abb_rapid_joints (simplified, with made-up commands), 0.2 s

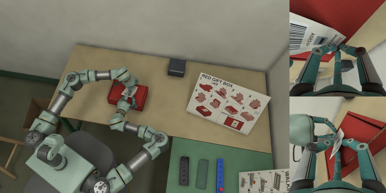R joints 89 21 -101 122 41 -100 -53, 580 19 879, 91 28 -32, -30 -11 -95, 28, tips 0 -20 146, 18 10 147, -23 12 146. L joints 98 13 -93 66 -126 94 106, 674 60 861, 34 -3 -94, 17 99 3, 9, tips 0 14 147, 10 -5 146, -11 -6 147. Torso joints 192. Base. Camera 49 -450 2163, 40 26 -88, 56 -83 0
T_ROB_R: MoveAbsJ [88.7,20.9,-101.1,122.4,40.8,-99.6,-53.4], v10, fine, tool0;
T_ROB_R: g_MoveTo 28.1;
T_ROB_R: Set_thumb [0.0,-19.6,146.4];
T_ROB_R: Set_index [17.5,10.4,146.9];
T_ROB_R: Set_middle [-23.0,12.4,146.1];
T_ROB_L: MoveAbsJ [98.4,13.3,-92.9,66.5,-125.9,94.4,105.9], v10, fine, tool0;
T_ROB_L: g_MoveTo 9.0;
T_ROB_L: Set_thumb [0.0,14.1,147.1];
T_ROB_L: Set_index [9.5,-5.0,145.5];
T_ROB_L: Set_middle [-11.0,-6.4,146.7];
Set_torso [192.3];
Set_base [0.0,0.0,0.0];

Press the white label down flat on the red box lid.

T_ROB_R: MoveAbsJ [88.3,22.0,-100.7,126.2,42.3,-103.3,-51.7], v80, fine, tool0;
T_ROB_R: Set_thumb [0.0,-19.7,146.4];
T_ROB_R: Set_index [17.4,10.5,147.0];
T_ROB_R: Set_middle [-23.0,11.4,147.0];
T_ROB_L: MoveAbsJ [97.8,13.3,-93.0,66.4,-126.0,94.1,106.1], v30, fine, tool0;
T_ROB_L: g_MoveTo 21.5;
T_ROB_L: Set_thumb [0.0,13.1,147.1];
T_ROB_L: Set_index [27.5,-14.0,152.5];
T_ROB_L: Set_middle [-11.1,-6.5,146.8];
